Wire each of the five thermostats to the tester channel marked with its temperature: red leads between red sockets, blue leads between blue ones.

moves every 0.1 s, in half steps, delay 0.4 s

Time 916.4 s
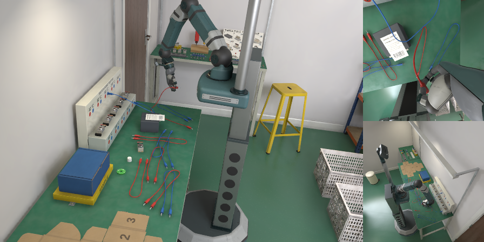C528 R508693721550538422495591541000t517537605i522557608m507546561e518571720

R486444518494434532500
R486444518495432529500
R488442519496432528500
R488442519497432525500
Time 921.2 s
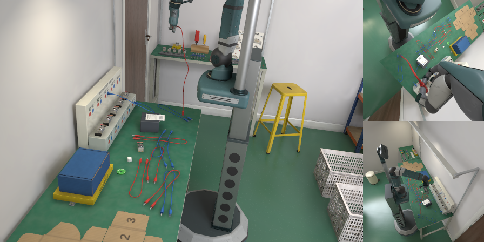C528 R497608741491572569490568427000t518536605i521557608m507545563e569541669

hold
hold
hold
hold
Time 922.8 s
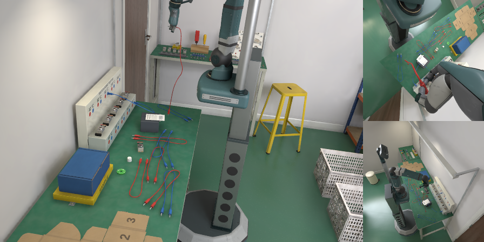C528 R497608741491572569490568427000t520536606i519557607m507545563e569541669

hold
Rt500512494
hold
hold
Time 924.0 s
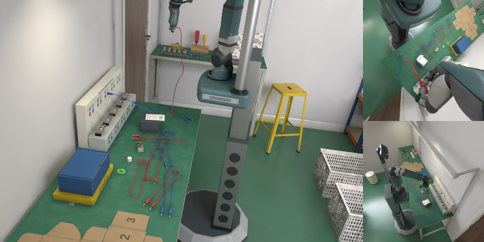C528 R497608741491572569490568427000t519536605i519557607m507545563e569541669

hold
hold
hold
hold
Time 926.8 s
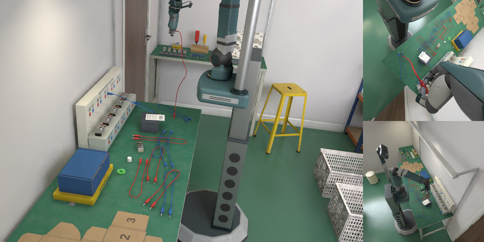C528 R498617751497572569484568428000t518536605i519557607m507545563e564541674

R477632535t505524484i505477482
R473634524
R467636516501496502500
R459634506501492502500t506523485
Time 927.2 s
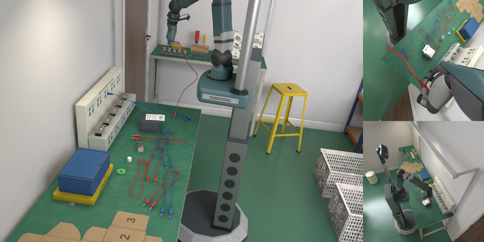C528 R497639764502572569479568430000t516537605i519557607m507545563e553543686

R453632496501490502500
R446628484501488502500
R442626475501486502500
R437624466501484502500
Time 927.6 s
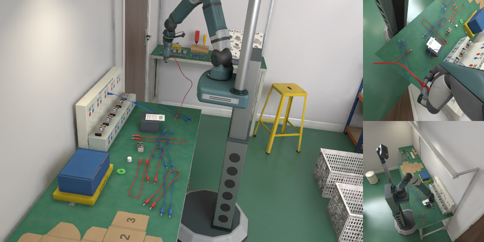C528 R492667769501572570479568430000t515538604i519557607m507545563e539550702

R436622462501482502500
R434620461501482502500
R434620461501484502500
R434620461501484502500
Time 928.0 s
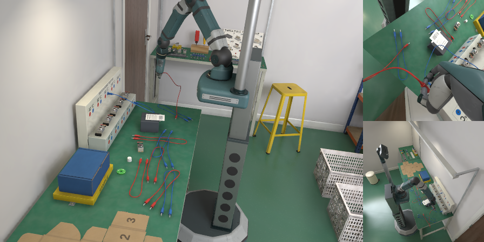C528 R481693767495572570485568429000t515538604i519557607m507545563e524562713

R436616462501484502500
R441604469501486502500
R443592476501490502500
R449574487500492500500
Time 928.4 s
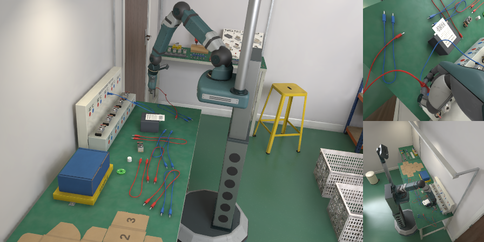C528 R468717760487571569492569428000t515538604i519557607m507545563e508579718

R455558495500494500500
R463544502
R472536501501498502500t506522487i505478483
R484520501t506519489i505480485
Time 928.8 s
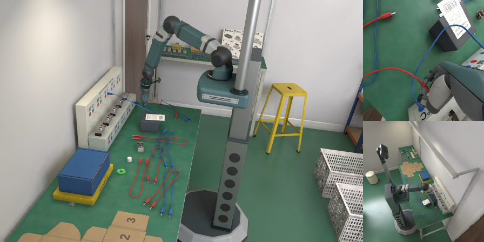C528 R458736755482571568497569428000t515538604i519557607m507545563e496599719

R493506500500498500500t506516492i504483488m500501498
Rt505512494i503486491
Rt504510496i503489493
Rm500500501
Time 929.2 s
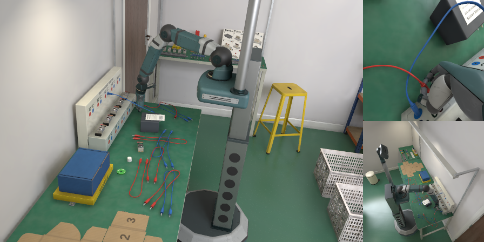C528 R449747755480571568499569428000t515538604i519557607m507545563e492611718

R500500500
hold
R500498500
hold
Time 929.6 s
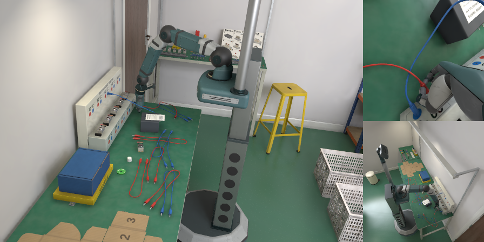C528 R449747755479571567500569428000t517536605i519557607m507546561e492612718

hold
hold
R497500502503506508500
R492500503507512515500
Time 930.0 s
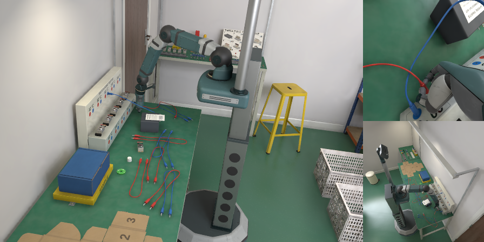C528 R449747755479571567500569428000t518536606i519557607m507546562e492612718

R488498503505510516500
R485498502504506510500
R485500502
R485500502501500502500
R491500501
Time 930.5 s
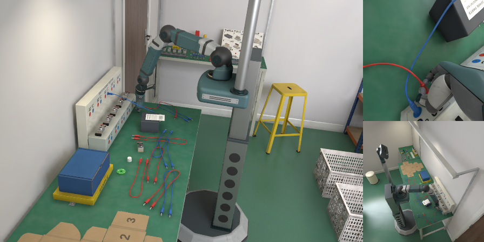C528 R448747756479569570494570429000t518536606i519557607m507546562e492611718

hold
Rt502514492i503486491
Rt502517490i504484489
R496500500t502521487i504481486
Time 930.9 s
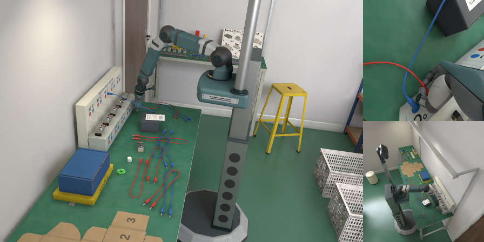C528 R445747756477566571489571430000t518536606i519557607m507546562e492612717

R488500503500498500500t503523486i505479484
R478500506500496500500t504524484i506477482
R470498509500496500500
R471498506500496500500
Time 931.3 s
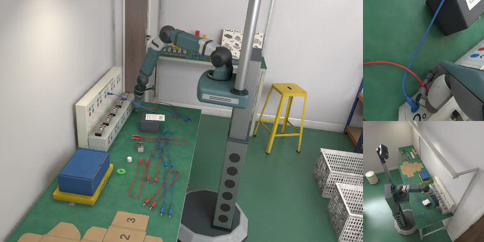C528 R445747756477566571489571430000t518536605i519557607m507546562e492612717

R474496507t502523485
hold
hold
R481496507
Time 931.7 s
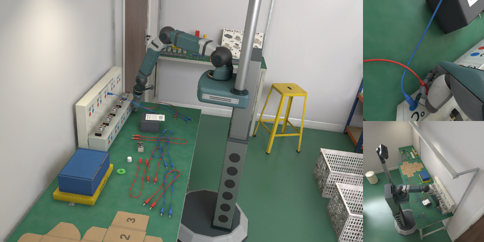C528 R443747757477567571490571430000t519537604i519557607m507546562e491614717

R489496505
R495498503500502500500
R497498502500502500500
hold
Rt501524484
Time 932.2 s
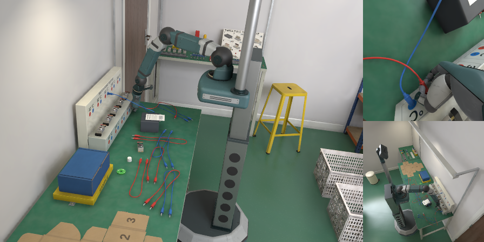C528 R442747757476566571492571430000t521537604i519557607m507546562e491614717

hold
R492500503500500500500
R486498504499496498500
R478498506500494496500
R472498508500492496500
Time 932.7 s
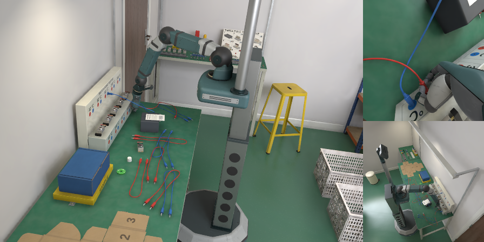C528 R442747757476566571491571430000t521537604i519557607m507546562e491614717

R466496509500492496500
R469496510501494497500
hold
hold
R479498508
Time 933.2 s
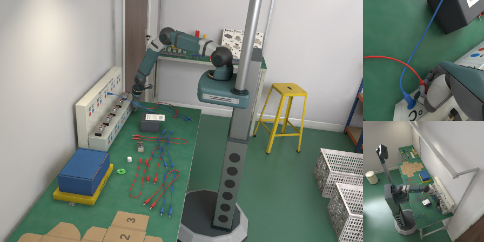C528 R442747757475568569496571430000t523538604i519557607m507546562e491615717

R490498506
R499500503501502502500
R501500502
hold
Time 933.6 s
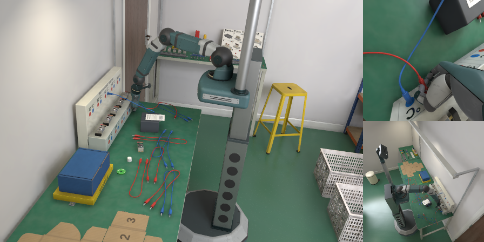C528 R440747757474568568499571429000t524538604i519557607m506546562e491616717

hold
R497500502500502500500t499518489i504481488
R498500504t499506497i501493497
Rt500499500i500501500
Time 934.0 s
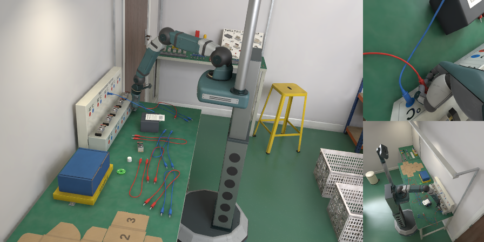C528 R441747757474568569499571430000t523538604i519557607m507546562e491615717

Rt500497500i500502499
Rt500495500i499504499
Ri500503499
Ri500502500
R499500498t501500500
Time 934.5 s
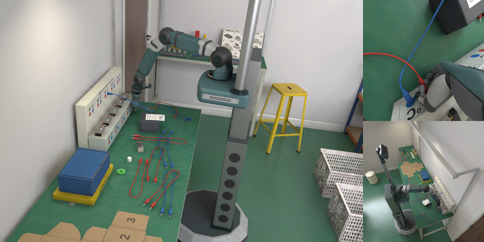C528 R441747757474568569498571430000t523537604i518558608m507546562e491615717

R502500499t500501500
R512500497502502503500
R525500494501506506500
R534502493503508508500t499499501i500501500m500499503
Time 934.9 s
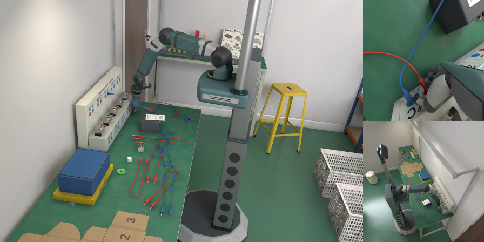C528 R441747757474568569498571430006t523532604i518562607m507546562e491615717

R532502494503506508500t497498501m500498507
R521502496t496498502m500498507
R509500499501502502500t496498501m500499507
Rm500500505
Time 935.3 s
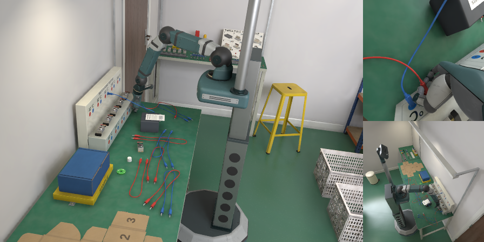C528 R443747757474567570495572430006t523533604i518562607m507546562e491613717

Rm500500504
Rt499504501i500496501m500500503
hold
Ri500495500
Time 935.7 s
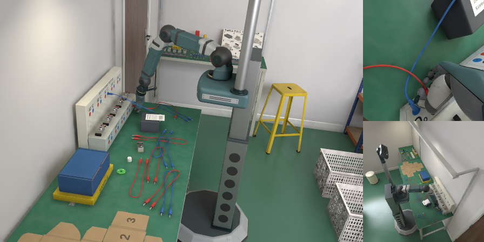C528 R447747756474565572490572432007t519531606i518563607m507543571e492611718

Rt500502500i501495500
Rt500502500i501495500
Ri501495500
Rt500497500i500495500
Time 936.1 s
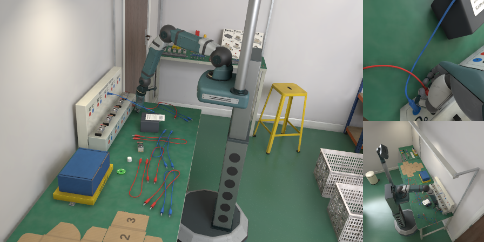C528 R447747756474565572490572432003t518534607i518560608m507543574e492611718

Rt500501498i500496498
Rt501508495i501492495m500500497
hold
R497500499m500500497
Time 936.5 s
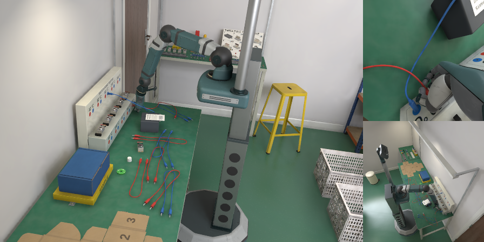C528 R447747756474565572490572432000t517536607i519555608m507543574e492611718

R491498501i502493496m500500497
R485498502500498500500t501508497m500500497
R479496504t501509496i502491495m500500497
R474496507t501511495i499491495m500500497
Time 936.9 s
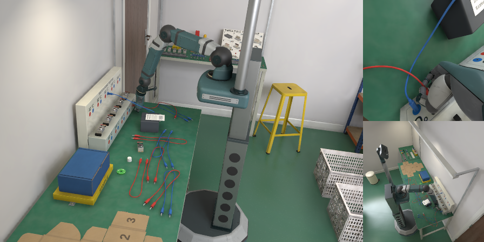C528 R447747756474565572490572432000t518537605i519552607m507543572e492611718

Rt500512494i499489493m500500497
Rt500514493i503487492m500500497
Rt500515492i503486491m500500497
hold
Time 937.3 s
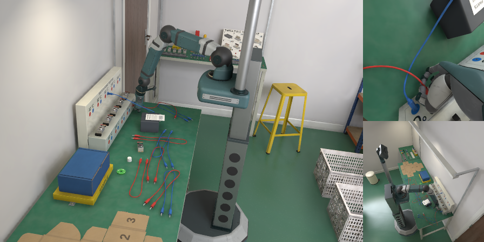C528 R446747756474565571491572431000t520538605i521552607m507543568e492612718

R481496507m500501498
R485496507
R490496506
R493498504
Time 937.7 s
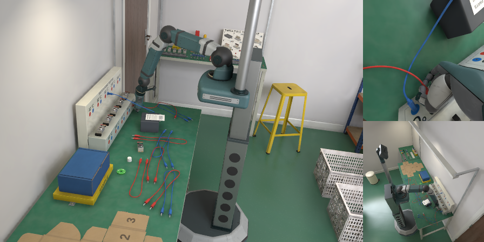C528 R446747756474565571492572431000t520538604i520552606m507544565e492612717

hold
hold
R489496505
R485496507
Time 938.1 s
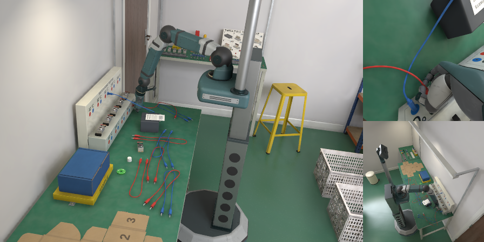C528 R446747756474565571491572431000t520538604i520552606m507545563e492612717

R477494509
R470494512
R469494510
hold
hold
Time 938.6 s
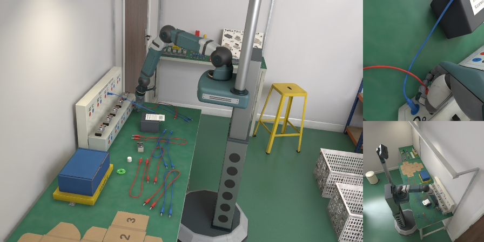C528 R446747756474565571491572431000t520538604i520551606m507545563e492612717

hold
R477494509
R482494509
R488496507
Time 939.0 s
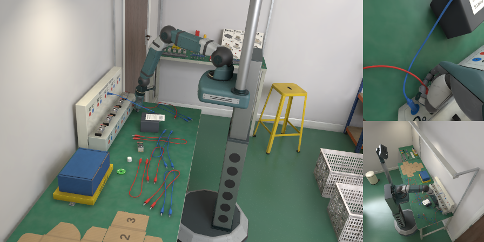C528 R446747756474565571492572431000t520538604i520551606m507545563e492613717

R493496504
R493496504
hold
hold
Rt500514493i502488492
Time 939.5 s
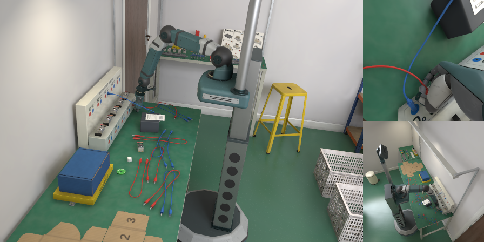C528 R446747756474565571492572431000t520538604i520551606m507545563e492612717

Rt499504499i500499498m500499504
R491498505t498494503i498511501m500498508
Rt498490502i498515501m499500507
R492498503t498488502i498516501m499500505
Rt498490501i499509501
R502500503t499497500i499502500m500500504
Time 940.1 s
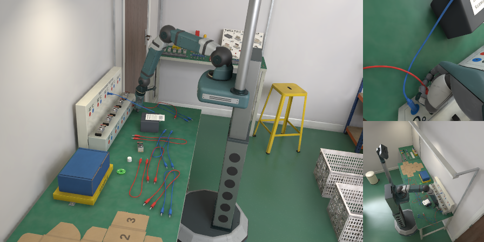C528 R446747756474565572491572431000t520538605i520552606m507544564e492612717

hold
R503500501t500502499i500498500
R506500499
hold
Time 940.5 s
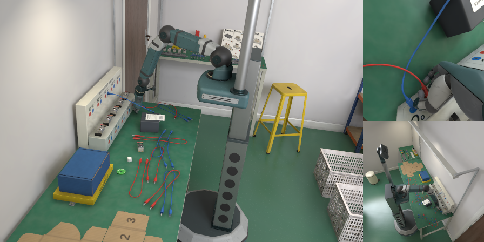C528 R445747756474565572491572432014t518526607i517568607m506543571e492612717

hold
R502500499
hold
hold
